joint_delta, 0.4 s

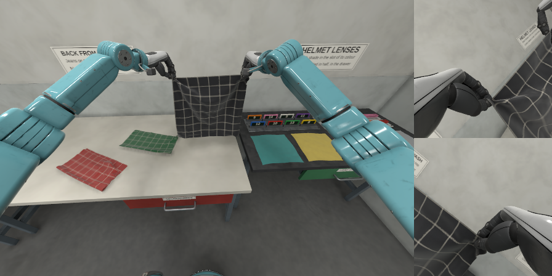R joints 79 22 -49 71 31 -55 34, 725 -153 1288, 52 13 -84, 84 8 53, 0, tips 15 41 125, 22 48 125, 5 48 126. L joints 85 27 -58 61 66 -42 8, 725 148 1287, 45 -28 -85, -79 32 -52, 0, tips 18 -45 122, 24 -54 126, 7 -44 123. Torso joints 432. Base. Head 0 42. Camera 115 0 1495, 74 0 -67, 0 -100 0

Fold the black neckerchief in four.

R461477579528455469461500t504531485i496480490m500490494 L456488595532433458490500t501478489i495520490m499505497 T464 E500501
